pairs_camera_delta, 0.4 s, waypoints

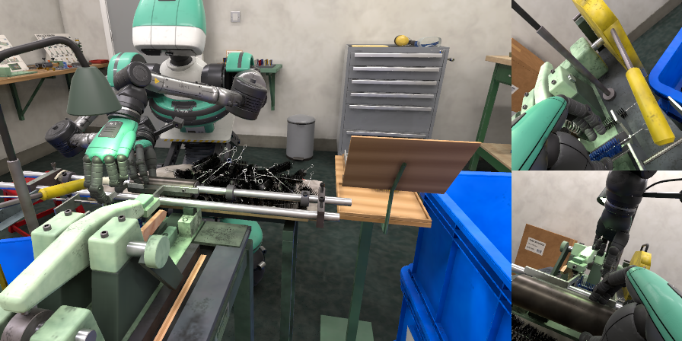R -252 27 778, 31 90 -31, -16 -28 -95, 42, tips 15 20 124, 24 73 125, 7 79 125, -10 41 61, -21 40 55. L -274 40 635, 1 92 39, 21 -39 90, 29, tips 15 -25 125, 24 -69 126, 6 -69 126, -10 -40 66, -22 -39 59. Base. Camera 1092, -1 -92 -39

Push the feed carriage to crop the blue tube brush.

R: position x=+5 y=+4 z=-1 rotation rx=+0.7 ry=+0.0 rz=+0.0 grip=-15 thumb thumb_x=+1 thumb_y=+6 thumb_z=-1 index index_x=+0 index_y=-2 index_z=-1 middle middle_x=+0 middle_y=-3 middle_z=+0 ring ring_x=+0 ring_y=+0 ring_z=+0 little little_x=+0 little_y=+0 little_z=+0 | L: position x=+0 y=+1 z=+0 rotation rx=+0.1 ry=+0.0 rz=+0.0 grip=-1 thumb thumb_x=+0 thumb_y=+0 thumb_z=+0 index index_x=+0 index_y=+0 index_z=+0 middle middle_x=+0 middle_y=+0 middle_z=+0 ring ring_x=+0 ring_y=+0 ring_z=-1 little little_x=+0 little_y=+0 little_z=+0 | base forward=+0 left=+0 turn_left=+0.0
